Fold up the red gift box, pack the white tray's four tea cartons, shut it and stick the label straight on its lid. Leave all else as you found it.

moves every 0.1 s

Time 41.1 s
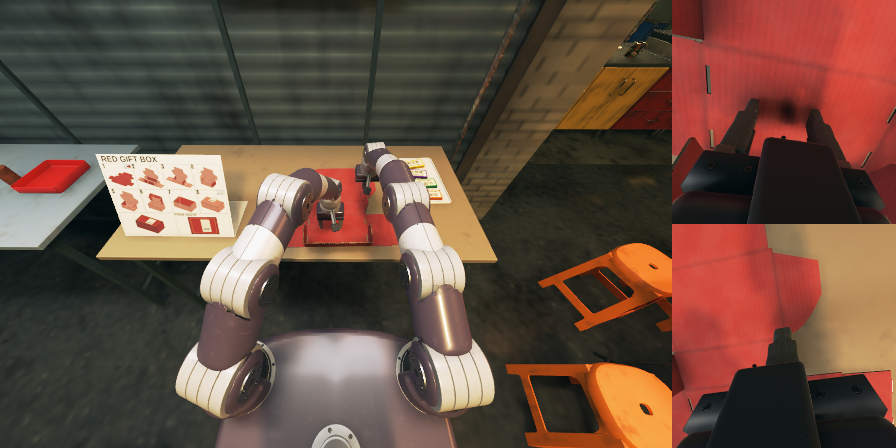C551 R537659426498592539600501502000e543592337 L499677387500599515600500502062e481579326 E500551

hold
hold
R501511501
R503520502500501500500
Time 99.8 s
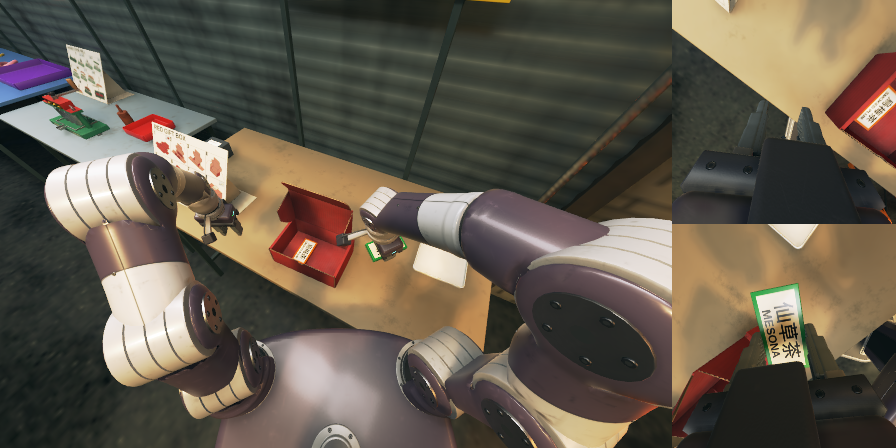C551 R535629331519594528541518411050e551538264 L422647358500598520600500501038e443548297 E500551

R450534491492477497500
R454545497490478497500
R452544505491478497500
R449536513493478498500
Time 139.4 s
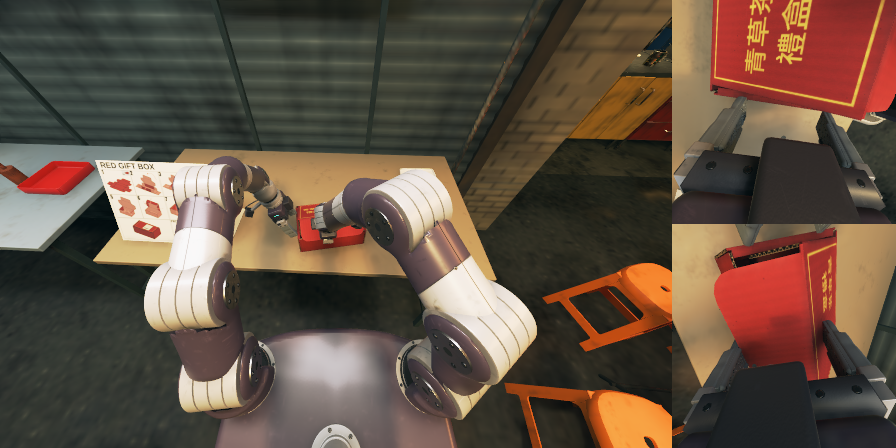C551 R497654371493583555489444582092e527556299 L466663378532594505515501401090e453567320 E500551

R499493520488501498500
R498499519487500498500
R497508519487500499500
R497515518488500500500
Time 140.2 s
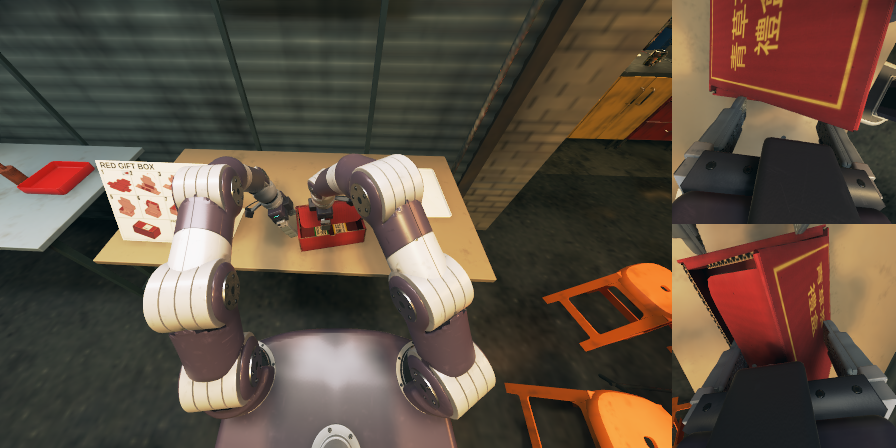C551 R496655384497593536487464592093e524560314 L466663378532595507515502401090e453567320 E500551

hold
hold
R501504498498498501500
R502502497501496502493
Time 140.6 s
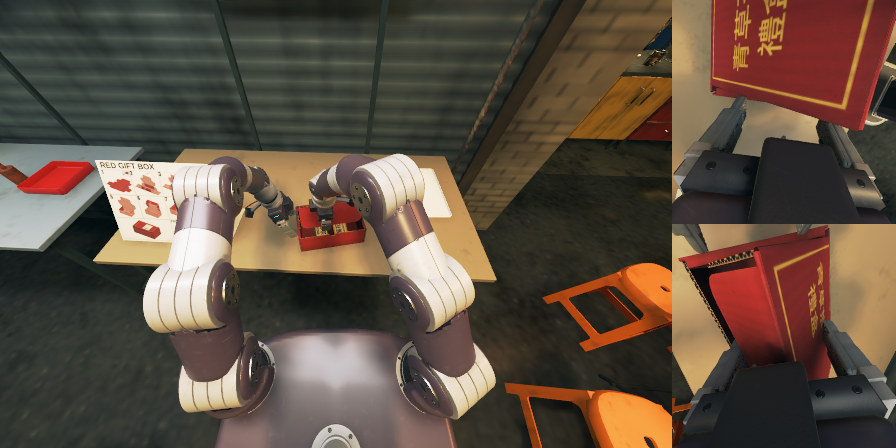C551 R496655383496593536486464592093e524560314 L466663378532594506515502401090e453567320 E500551

R502502497502497502500
R502503495501499501490
R502502495500500500500
R502504492499500499490
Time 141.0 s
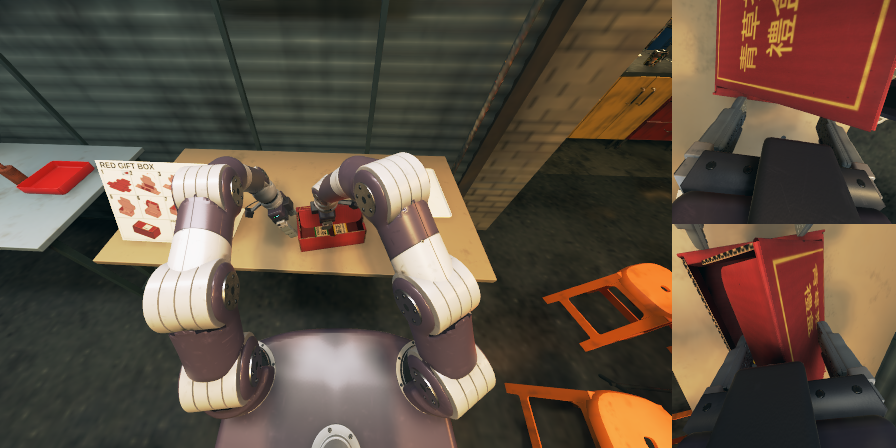C551 R496655383493591542485458589072e525558311 L466663378532594506514501401090e453567319 E500551

R502505492
R502506493498500500497
R502506493499500500500
R502504493501500500495
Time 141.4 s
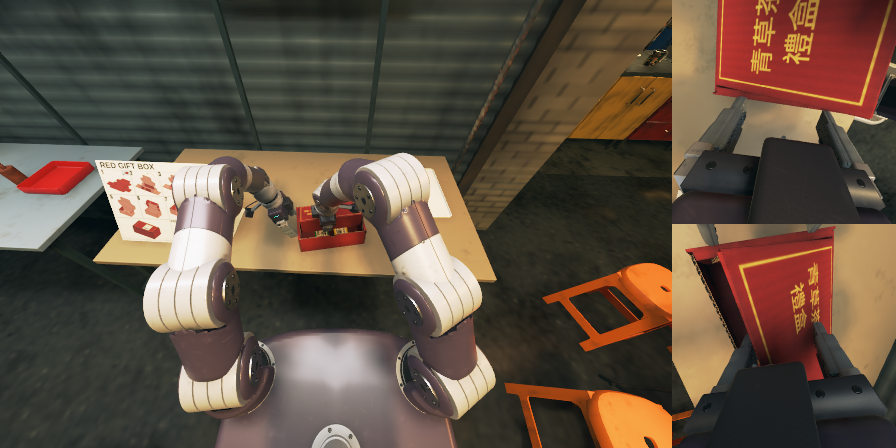C551 R497657380493590542485457589065e525558311 L466663378532594506514501401090e453567320 E500551

R503499487503500500500
R504497480504500500490
R504500478503499500500
R504506480
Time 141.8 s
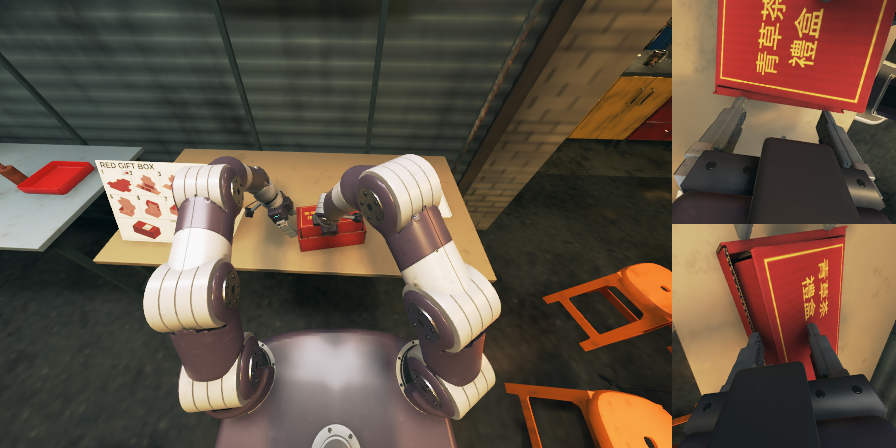C551 R498657374492588547485453587056e526555306 L466663378532594506514501401090e453567320 E500551

R503512487
R502515493
R501515496
R501512498
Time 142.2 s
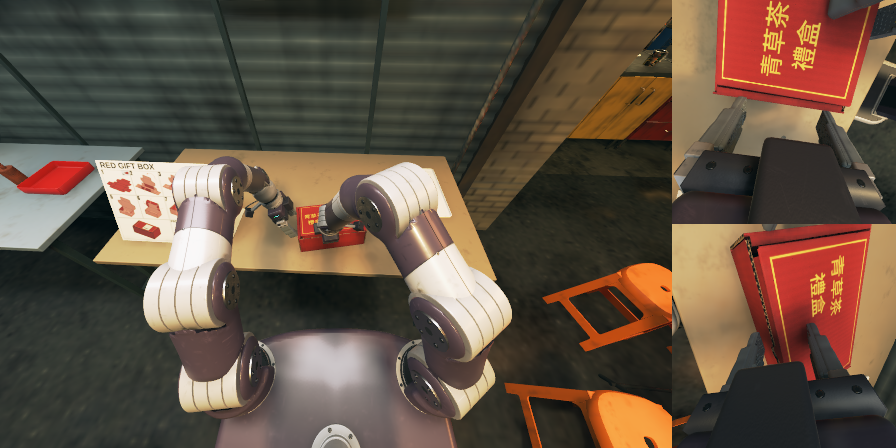C551 R499663369492588547485453587055e525557305 L466663378532594506514501401090e453567320 E500551

hold
hold
L500500500500500500500
hold
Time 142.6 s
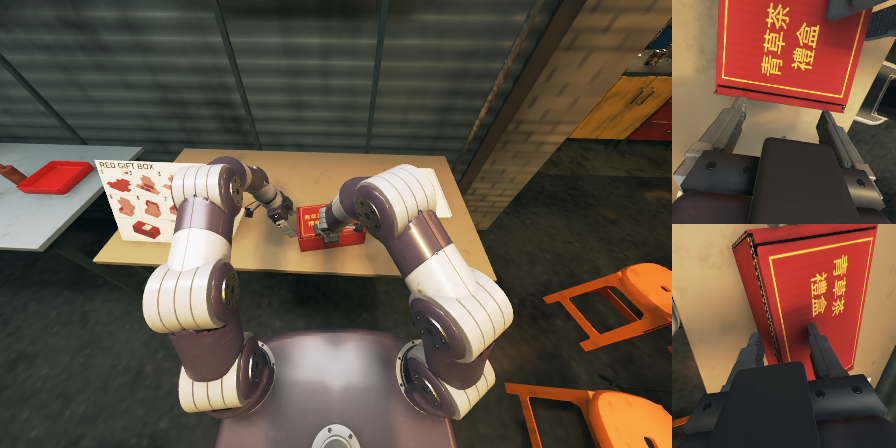C551 R499664369492588546485453587055e525558304 L466663378533594506514502401090e453567319 E500551

L501500500
hold
hold
R500501499
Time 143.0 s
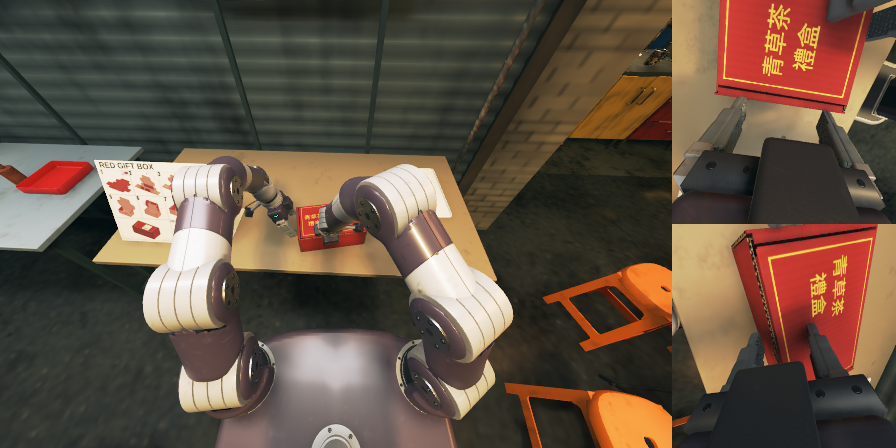C551 R499664369492588546485453587055e525558304 L466663378533594506514501401090e453567319 E500551

R500502499
R501505499
R501507499
R501505499
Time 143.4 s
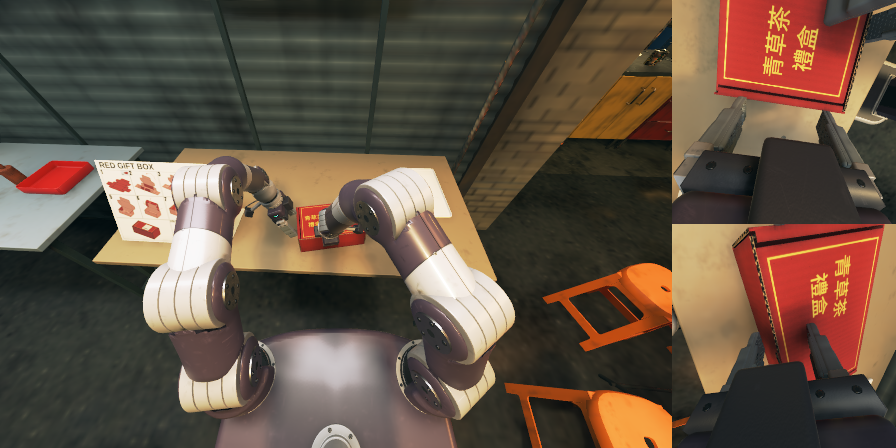C551 R499666369492588546485453587055e525560305 L466663378532594506514501401090e453567319 E500551

R501502499
hold
hold
hold
R501486493502502501497 L502497499499499501500
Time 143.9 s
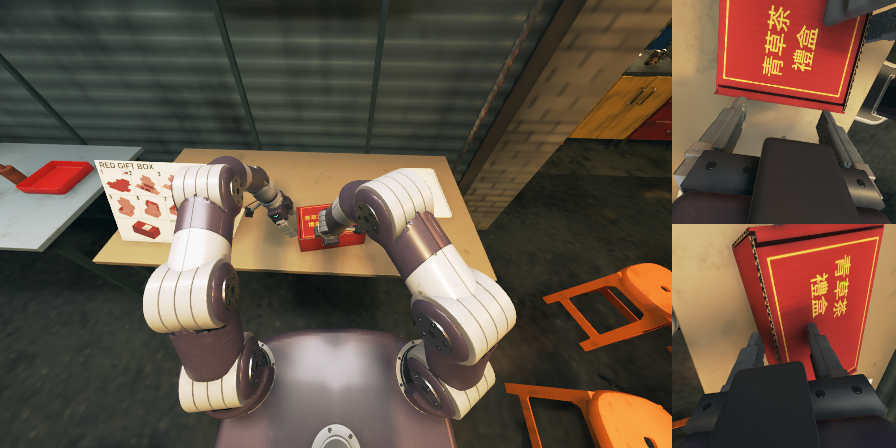C551 R499665368492588547485453587055e525560304 L466663378532594505514501401090e453567319 E500551

R502470487503503501500 L503491500499498502500
R502460485 L498478499499498502500
R507461486500501500489 L491471497501499502500
R526476489495504500500 L481482497507502509500
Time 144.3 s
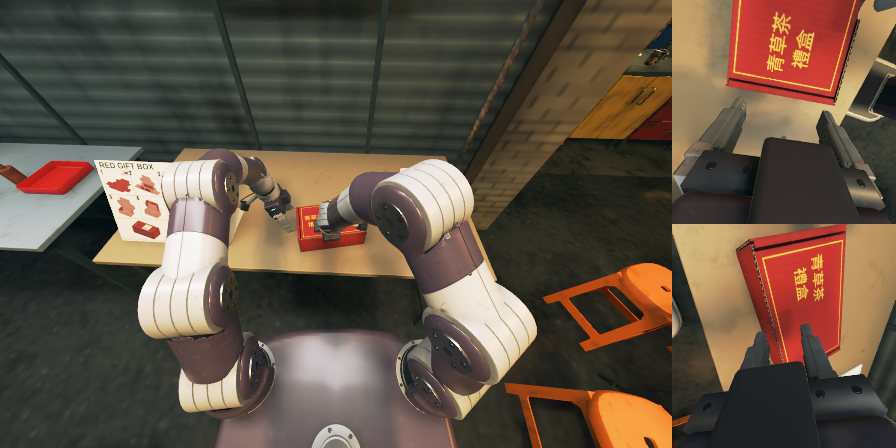C551 R500651364493587550488450586041e530550295 L464655377530595506516501401090e453563316 E500551

R547492492489507501489 L473495498513505517493
R558500493487508502500 L473498499517508520500
R559501493487508502488 L477495499518509520493
R558500492486509502500 L483490497519511518500
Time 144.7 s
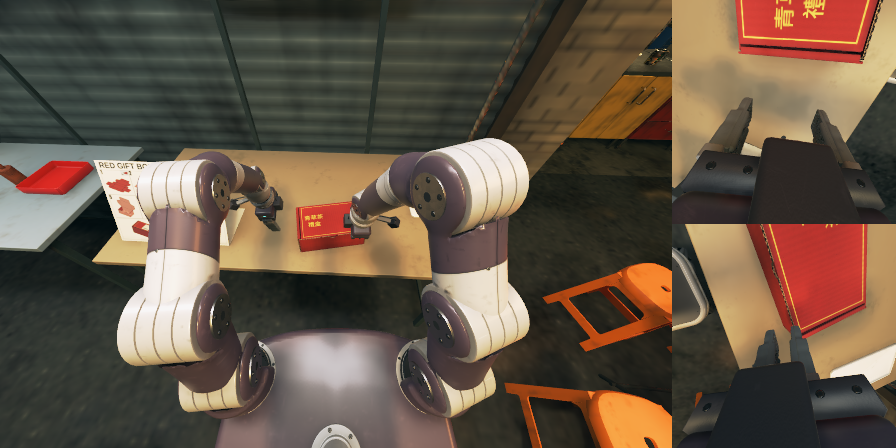C551 R525649360495594532501467595018e540543296 L452653377504596529500529404076e454556306 E500551

R557499492486509502490 L490486499520513516486
R557499492487508501500 L495481508522512512500
R556499493487508501493 L499477518524509508485
R547499494489507501500e513503506 L500480524525508505500e499492500
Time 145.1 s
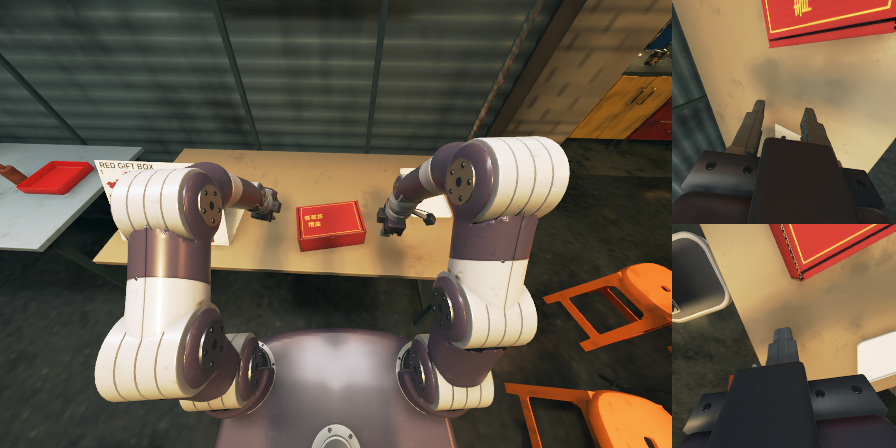C551 R548649357494599514513486598000e550543299 L450645382496580560479558421047e456552297 E500551

R537499495491505501500e516504507 L500487526525509502494
R521499497495503500500e509503505 L504501517522513499500
Re503501502 L510514503520518497495
R501499498 L519517489517520491500
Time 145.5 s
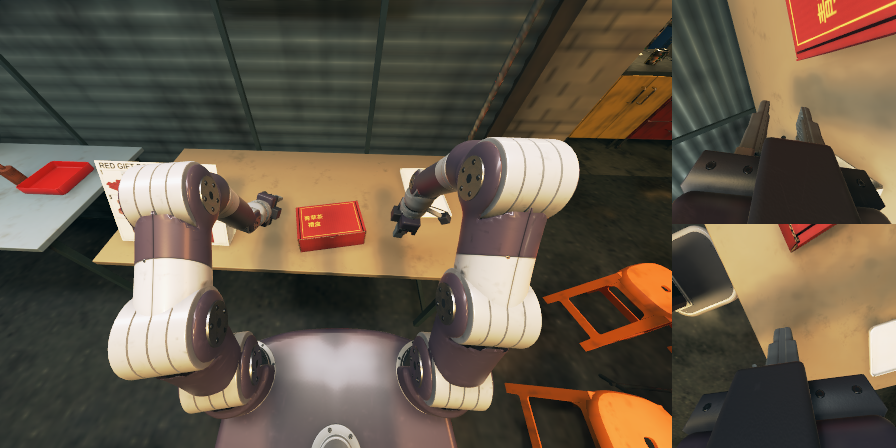C551 R556649356494599509517492598000e555544300 L453646388510560579467577445036e452554302 E500551

L528513479513521486496
L534508472510520483500
L535503468508519480496
L533497464505517478500
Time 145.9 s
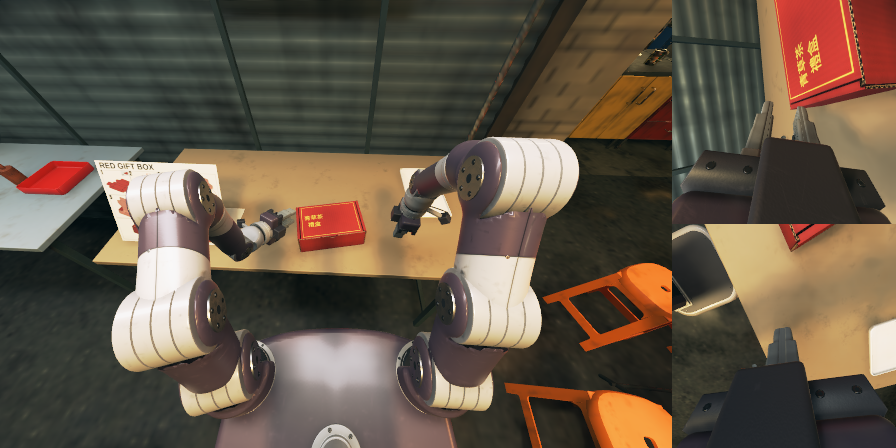C551 R556649356494599509517492598000e555544300 L468649375549538578478593470028e446561307 E500551

L530493462503516477500
L524491466503514479500
L519492473502511483500
L511496484501506490500
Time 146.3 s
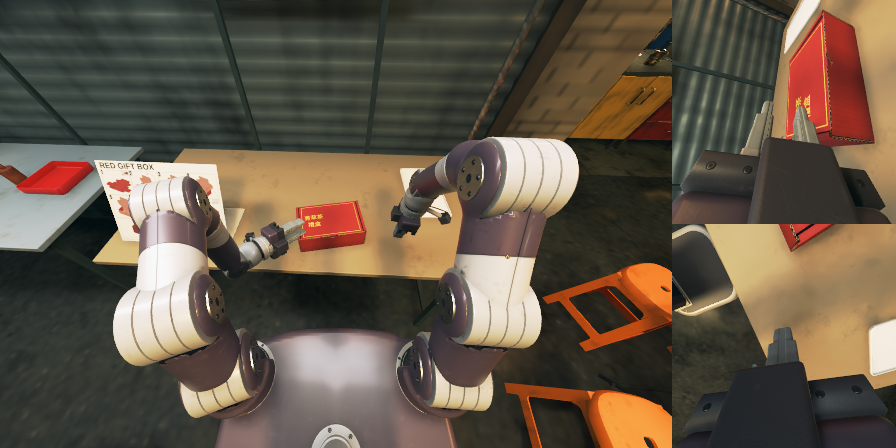C551 R556649356494599509517492598000e555544300 L478646363570519569498597475028e442567310 E500551

L504499494500503496497
L501500499500501499497
hold
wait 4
R499499499
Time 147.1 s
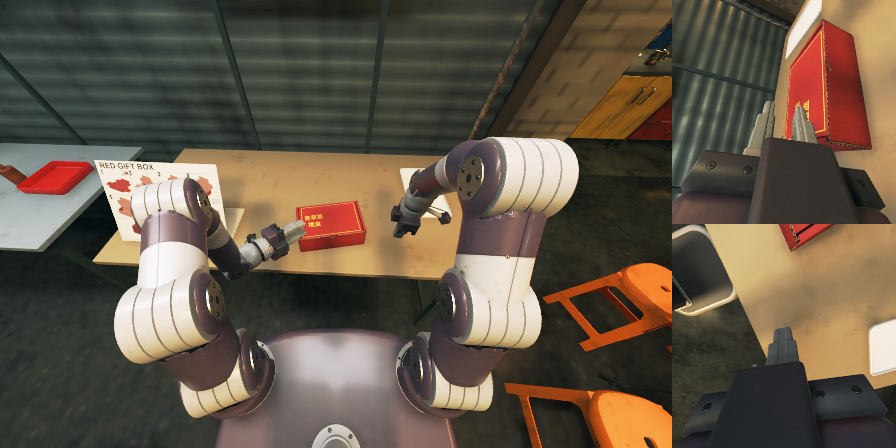C551 R556649356494599509517492598000e555544300 L478646362571518568500597475025e441568311 E500551

hold
hold
hold
B500501500
B500504500
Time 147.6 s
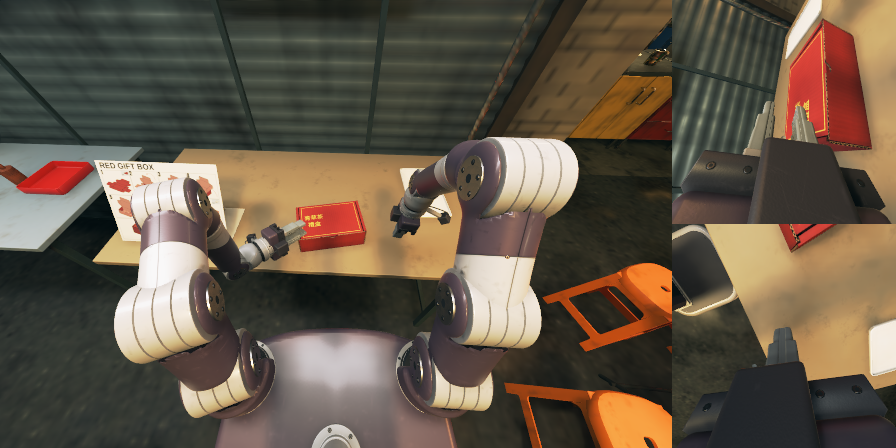C551 R556649356494599509517492598000e555544300 L478646362571518568500597475025e441568311 E500551

B500510500
B501516499
B501521499
B501527499
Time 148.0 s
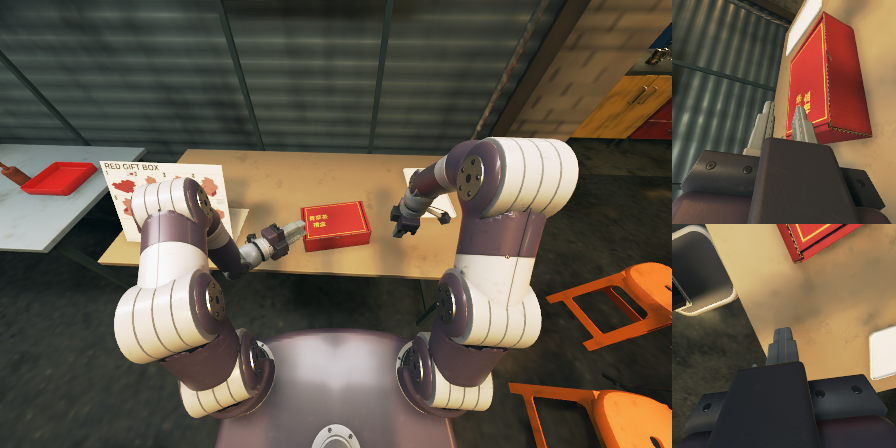C551 R555649356494599509517492598000e554544300 L478646362571518568500597475025e441568311 E500551

B501532499
R499498498 L498499498 B501537499
B501542499
B502546498
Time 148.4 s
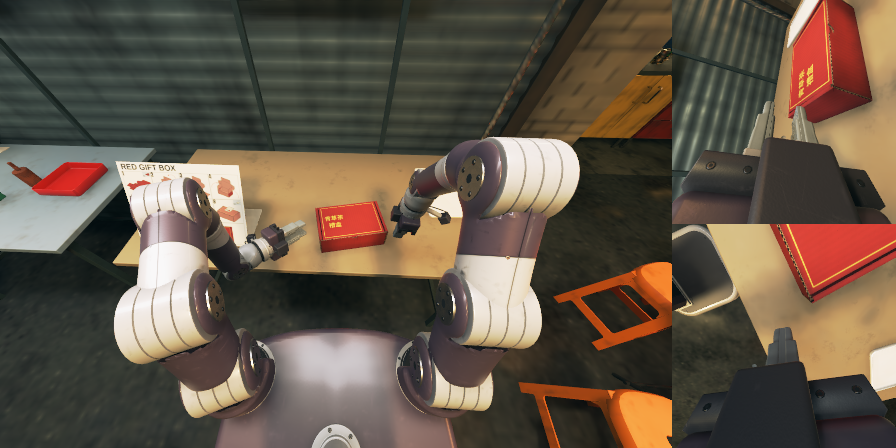C551 R556649356494599509517492598000e554544300 L478646362571518568500597475025e441568310 E500551

B502551498
B502554498
B502558498
B502562498
